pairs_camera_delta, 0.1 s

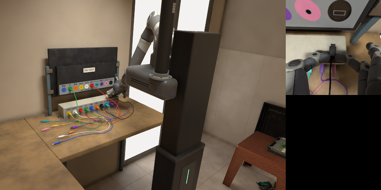R -229 1 1707, -50 50 71, 75 -16 64, 11, tips 0 -21 159, 30 96 176, 0 14 161, -30 96 176. Base. Camera 675, 8 -94 -33

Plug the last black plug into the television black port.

position x=-1 y=+1 z=+0 rotation rx=+0.1 ry=+0.0 rz=-0.2 grip=-11 thumb thumb_x=+0 thumb_y=+18 thumb_z=-12 index index_x=+0 index_y=-5 index_z=+2 middle middle_x=+0 middle_y=-27 middle_z=-18 ring ring_x=+0 ring_y=-5 ring_z=+2 | base forward=+0 left=+0 turn_left=+0.0
